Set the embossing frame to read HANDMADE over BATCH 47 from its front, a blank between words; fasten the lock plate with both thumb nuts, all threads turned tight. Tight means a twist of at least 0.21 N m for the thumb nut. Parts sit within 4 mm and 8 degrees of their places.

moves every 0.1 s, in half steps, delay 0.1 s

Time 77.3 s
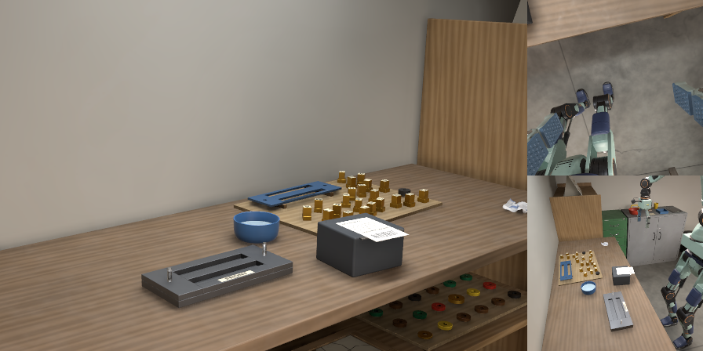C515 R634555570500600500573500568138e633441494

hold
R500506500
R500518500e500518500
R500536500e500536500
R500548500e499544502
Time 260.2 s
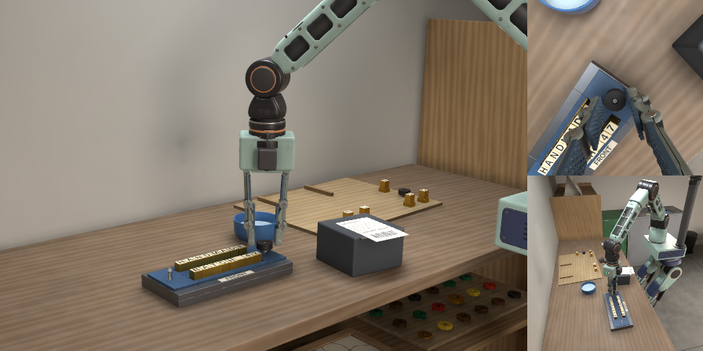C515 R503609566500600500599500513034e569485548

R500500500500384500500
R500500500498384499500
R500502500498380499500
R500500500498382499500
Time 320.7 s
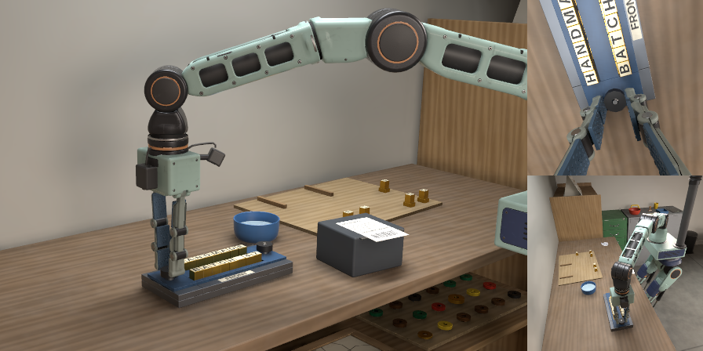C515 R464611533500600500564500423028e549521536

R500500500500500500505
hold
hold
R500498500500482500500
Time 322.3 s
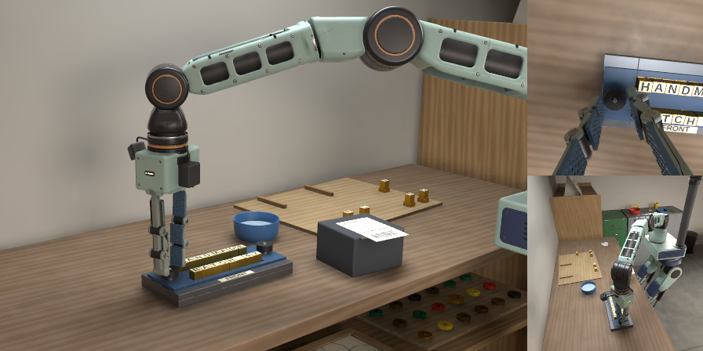C515 R464610533500600500540500592033e549522541

R500508500500408500500
R499510502500434500485
R500504500500470500500
R500500500500494500500
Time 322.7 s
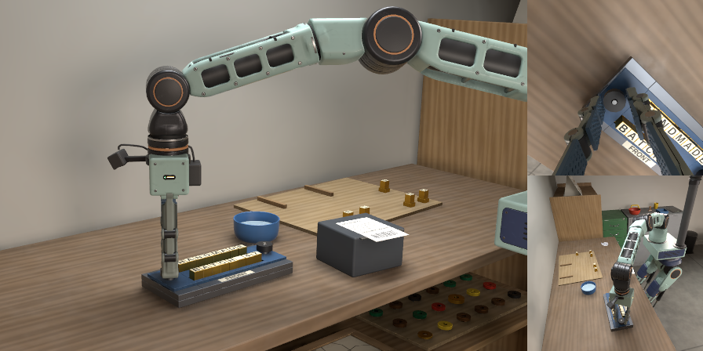C515 R464611533500600500486500599033e549522543

hold
hold
hold
R500500500500518500500
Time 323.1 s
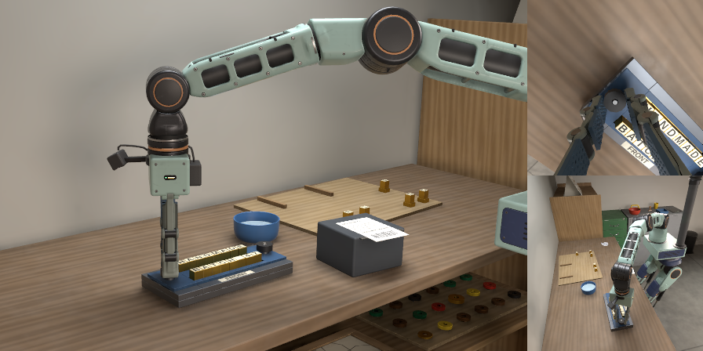C515 R464611533500600500483500599028e549522543

R500500500500548500500
R500500500500576500500e500502500
R500500500500592500500
R500500500500600500500
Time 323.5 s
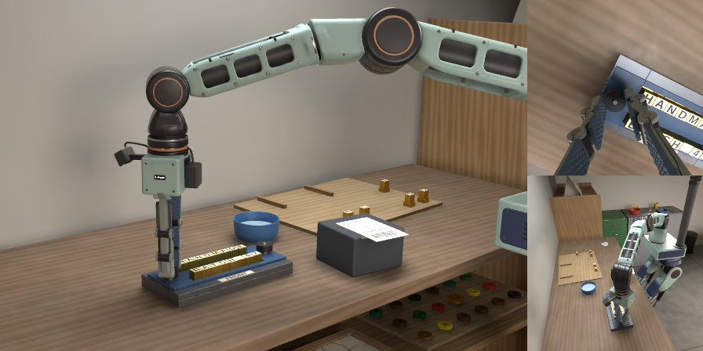C515 R464611533500600500524500597028e549523543

R500500500500604500500
R500500500500602500500
R500500500502604501500
R500500500502598501500
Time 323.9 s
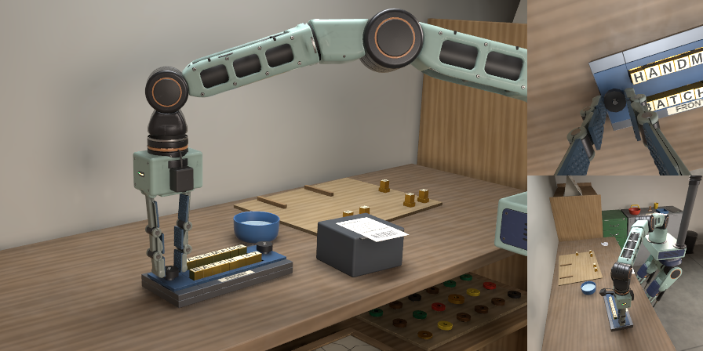C515 R464611533500600500580500560028e549522541

R500500500500586500500
R500500500500574500500
R500500500500564500500
R500498500500554500500
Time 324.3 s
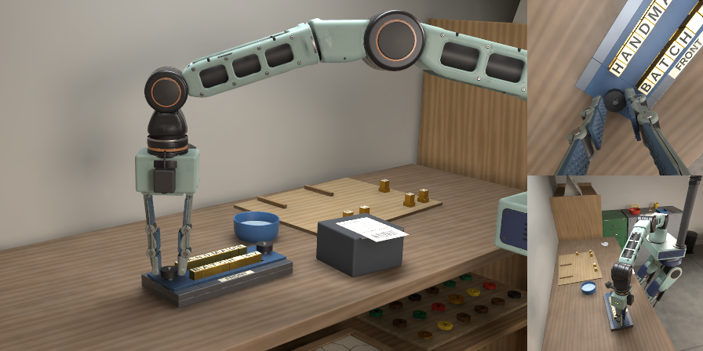C515 R464611533500600500600500493028e549522538

R500498500500546500500
R500498500500538500500
R500498500500530500500
R500498500500520500500
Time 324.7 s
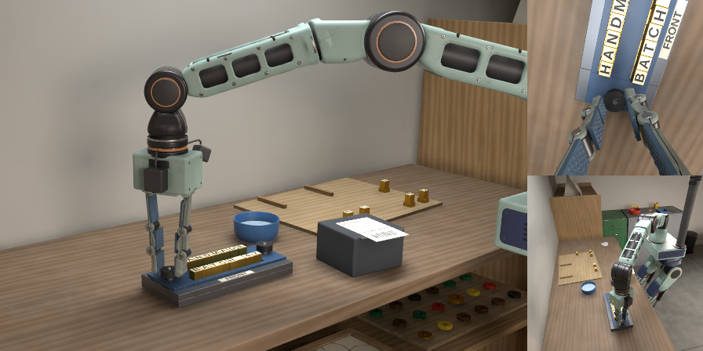C515 R464611533500600500592500462028e549522537

R500498500500510500500
hold
hold
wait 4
R500496500500502500510
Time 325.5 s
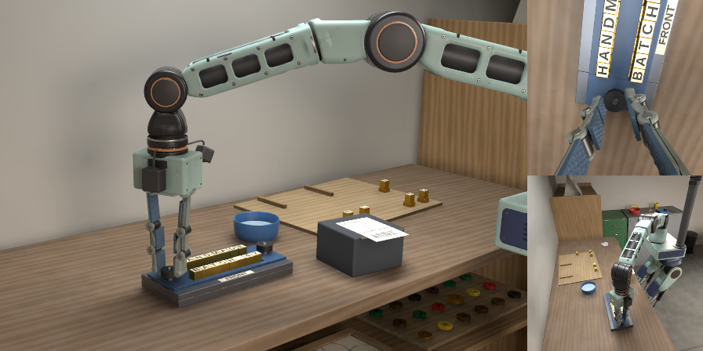C515 R464611533500600500590500456028e549522537

R500496500500502500506
hold
R502502501
R502502501500496500500
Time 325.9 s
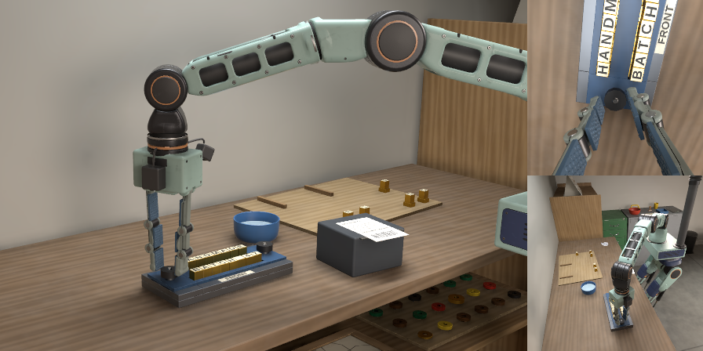C515 R464610533500600500590500456034e549522537

R500502500500486500500
R500500500500484500500
hold
hold
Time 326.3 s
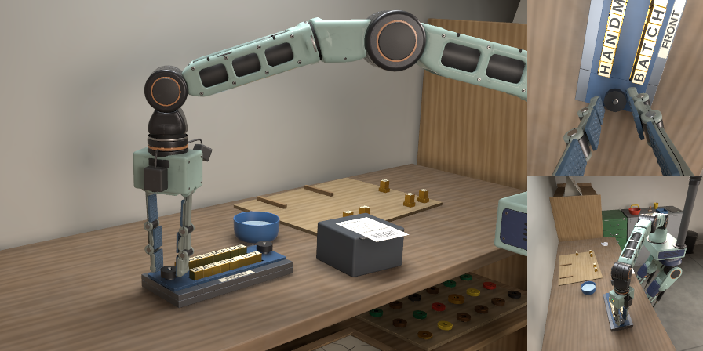C515 R464610533500600500593500463034e549522537

hold
R500502500500500500484
hold
hold
hold
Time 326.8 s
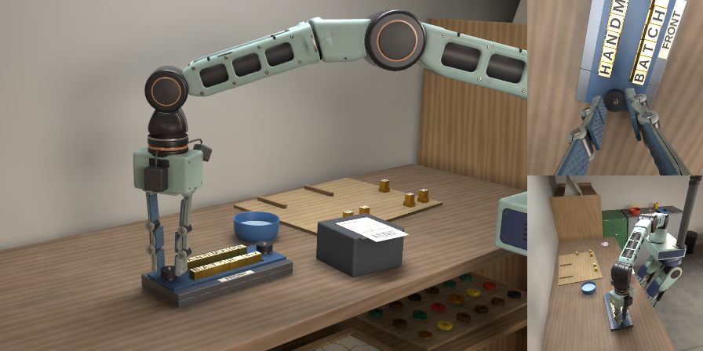C515 R464611533500600500593500463028e549521537

hold
hold
R500500500500502500500
R500500500500506500500
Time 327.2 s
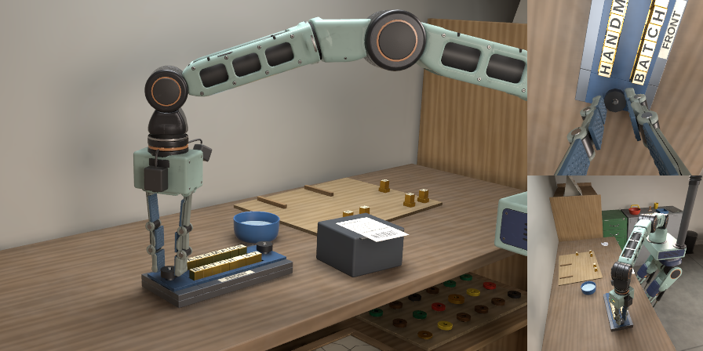C515 R464611533500600500593500463028e549521537

R500500500500510500500
R500500500500510500500
hold
R500500500500504500500
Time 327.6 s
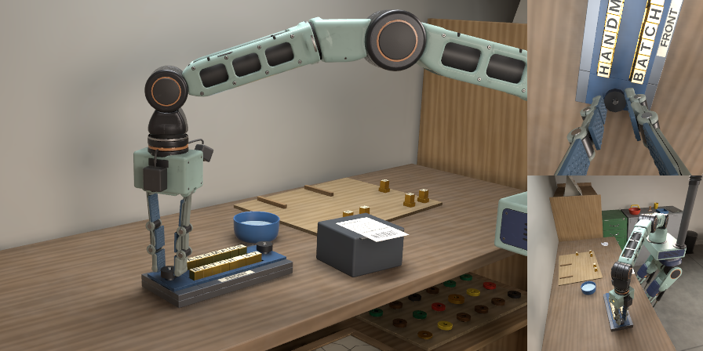C515 R464611533500600500591500459028e549521537

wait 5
R500502500
hold
hold
R500502500500502500510
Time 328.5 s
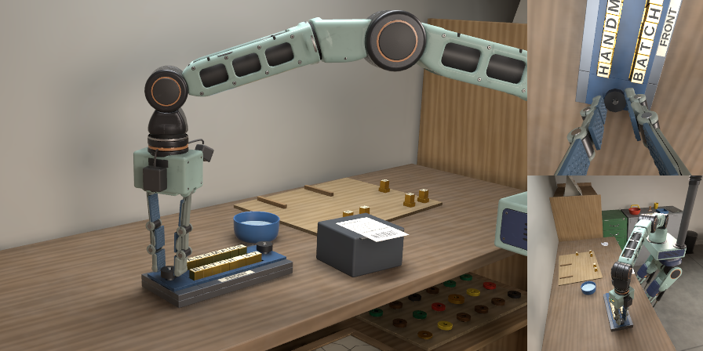C515 R464611533500600500591500459028e549522537

R500502500500502500506
hold
hold
R500490500
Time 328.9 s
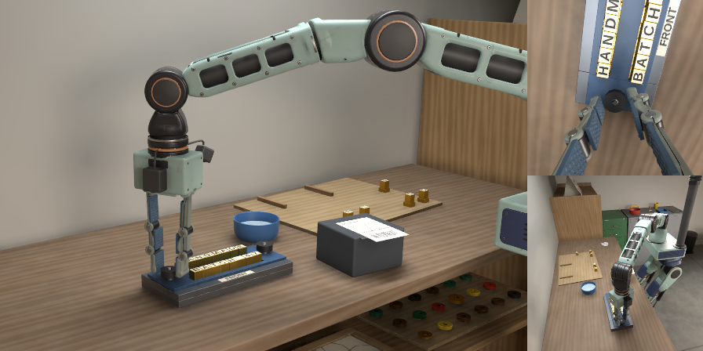C515 R464611533500600500591500458034e549522537

R500476500
R509462500500500500526
R529452501
R546438502
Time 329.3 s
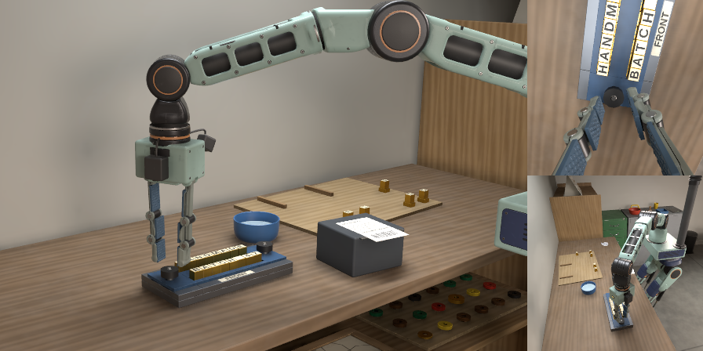C515 R465605533500600500591500458038e550518537

R561424505
R562424503
R553436503
R536456501
